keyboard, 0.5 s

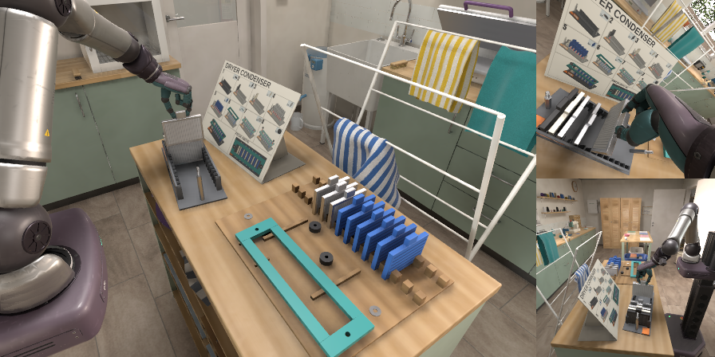R -262 430 923, 1 100 -1, 92 -1 38, 15, tips 15 25 124, 15 64 126, 6 45 62, -10 43 56, -22 42 51. Base. Camera 639, 0 59 81, 100 0 0

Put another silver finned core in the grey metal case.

> f63 x15
